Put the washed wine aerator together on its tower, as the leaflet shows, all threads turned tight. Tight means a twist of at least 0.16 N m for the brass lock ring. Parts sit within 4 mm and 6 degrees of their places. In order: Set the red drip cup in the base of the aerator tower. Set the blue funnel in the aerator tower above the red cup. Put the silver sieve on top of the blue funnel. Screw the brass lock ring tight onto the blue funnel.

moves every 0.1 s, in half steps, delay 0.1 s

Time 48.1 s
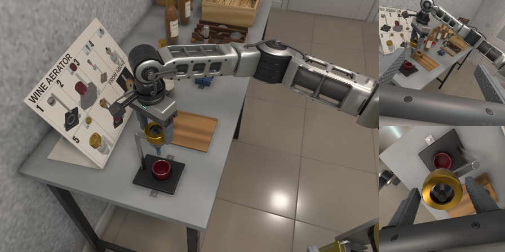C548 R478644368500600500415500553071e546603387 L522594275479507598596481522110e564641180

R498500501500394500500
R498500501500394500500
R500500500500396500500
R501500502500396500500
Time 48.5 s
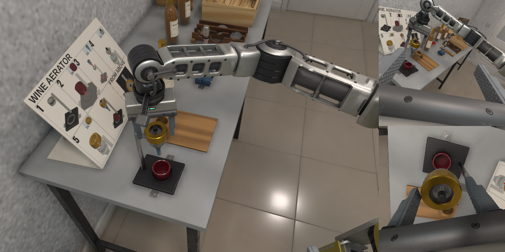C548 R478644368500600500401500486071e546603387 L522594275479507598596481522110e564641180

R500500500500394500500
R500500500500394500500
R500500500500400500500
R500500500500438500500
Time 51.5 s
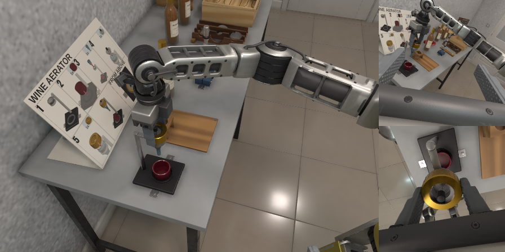C548 R478644368500600500543500590056e546604387 L522594275479507598596481522110e564641180

R498500501500606500500
R498500501500606500500
R498500501500608500500
R498500501500608500500
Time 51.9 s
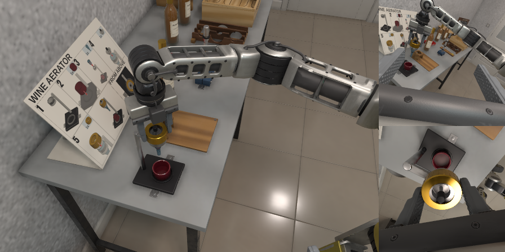C548 R478644368500600500595500532056e546604387 L522594275479507598596481522110e564641180

R498500501502606499500
R498500501502606499500
R500500500500608500500
R500500500500600500515
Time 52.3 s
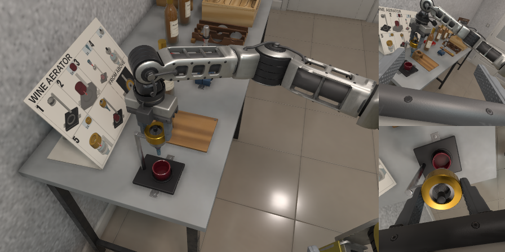C548 R478644368500600500589500454056e546604387 L522594275479507598596481522110e564641180

R500500500500562500500
R500500500500522500500
R500500500500504500500
R501500502500494500500
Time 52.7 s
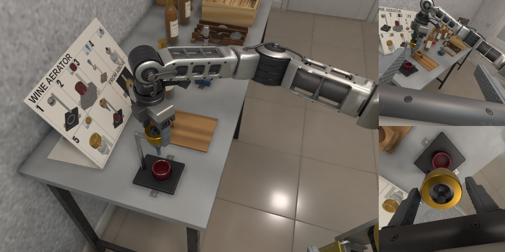C548 R478644368500600500565500424071e546605387 L522594275479507598596481522110e564641180

R500500500500456500500
R500500500500416500500
R500500500500396500500
R500500500500394500500
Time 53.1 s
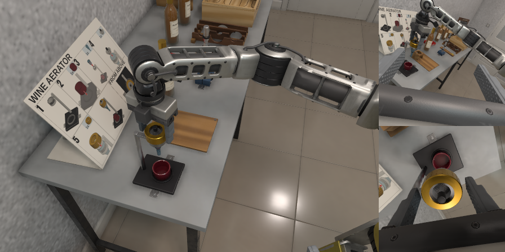C548 R478644368500600500590500457071e546605387 L522594275479507598596481522110e564641180

R500500500500394500500
R500500500500394500500
R500500500500394500500
R500498500500394500500
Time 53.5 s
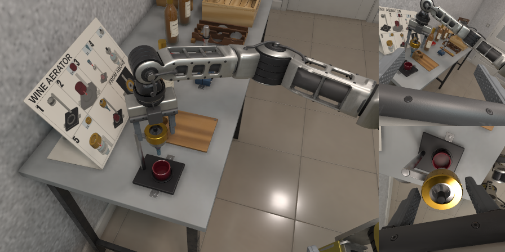C548 R478644368500600500597500525071e546604387 L522594275479507598596481522110e564641180

R500498500500394500500
R500500500500394500500
R500502500500394500500
R500500500500394500500
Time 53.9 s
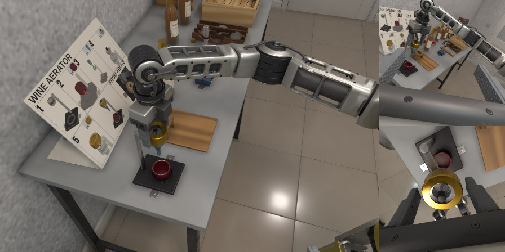C548 R478644368500600500541500591071e546604387 L522594275479507598596481522110e564641180

R500500500500394500500
R500500500500394500500
R500500500500394500500
R500500500498394501500
